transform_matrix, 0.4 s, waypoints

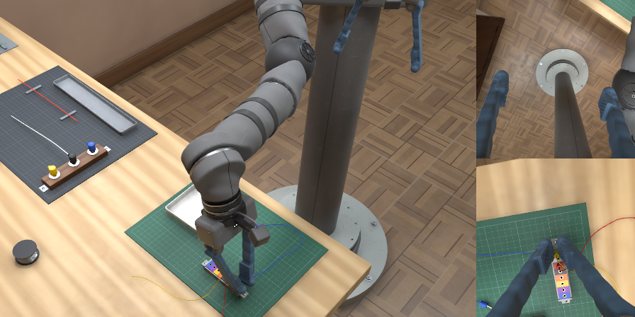R 719 -237 34, 21 20 -96, 76 -65 3, 6. L 415 -12 313, 0 0 -100, -35 -94 0, 124. Camera 1276 -225 879, -72 -3 -70, -5 100 1
right matrix: 0.615 0.760 0.210 0.719 0.735 -0.649 0.196 -0.237 0.286 0.034 -0.958 0.034; gripper: 0.006
left matrix: 0.935 -0.355 -0.001 0.415 -0.355 -0.935 -0.002 -0.012 0.000 0.002 -1.000 0.313; gripper: 0.124

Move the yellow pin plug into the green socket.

right matrix: 0.615 0.761 0.206 0.720 0.736 -0.648 0.195 -0.237 0.281 0.032 -0.959 0.034; gripper: 0.000
left matrix: 0.935 -0.354 -0.001 0.416 -0.354 -0.935 -0.002 -0.012 -0.001 0.002 -1.000 0.313
